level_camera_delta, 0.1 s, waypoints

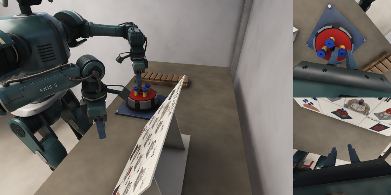R -152 394 455, -1 100 0, 22 0 -97, 35. L -50 415 820, 0 100 0, -17 0 99, 23. Base. Camera 531, -2 52 85, 100 3 0

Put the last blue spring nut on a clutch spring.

R500500500 L502502500500586500477 B500500500
